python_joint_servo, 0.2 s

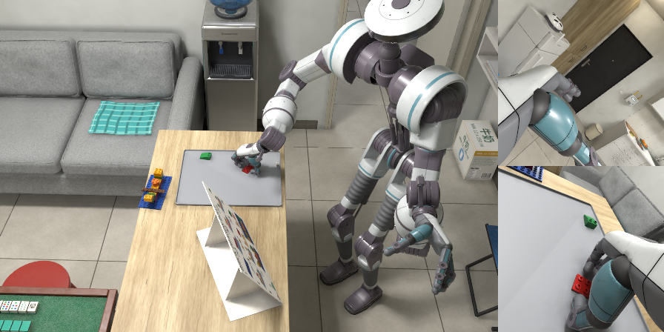R joints 11 50 -29 128 3 -105 108, 425 -362 5, -1 0 -100, 39 -92 0, 26, tips 24 26 134, 25 91 135, 9 54 92. L joints 31 17 35 138 -11 -78 94, 542 621 524, 96 21 -16, 22 -98 0, 119, tips 21 14 152, 30 -130 154, 6 -130 154. Torso joints 519. Base. Camera 1315 1076 1616, -39 -62 -68, -85 53 0
right.servo_j([0.195, 0.868, -0.513, 2.227, 0.051, -1.833, 1.879])
right.gripper.move(0.026)
right.move_thumb(0.024, 0.026, 0.134)
right.move_index(0.025, 0.091, 0.135)
right.move_middle(0.009, 0.054, 0.092)
left.servo_j([0.548, 0.297, 0.615, 2.412, -0.191, -1.364, 1.632])
left.gripper.move(0.119)
left.move_thumb(0.021, 0.014, 0.152)
left.move_index(0.030, -0.130, 0.154)
left.move_middle(0.006, -0.130, 0.154)
torso.move(0.519)
base.move(0.000, 0.000, 0.000)

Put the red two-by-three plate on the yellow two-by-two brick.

right.servo_j([0.193, 0.865, -0.514, 2.218, 0.049, -1.824, 1.879])
right.move_index(0.024, 0.091, 0.135)
right.move_middle(0.009, 0.054, 0.093)
left.servo_j([0.548, 0.296, 0.614, 2.411, -0.193, -1.363, 1.633])
left.move_thumb(0.021, 0.013, 0.152)
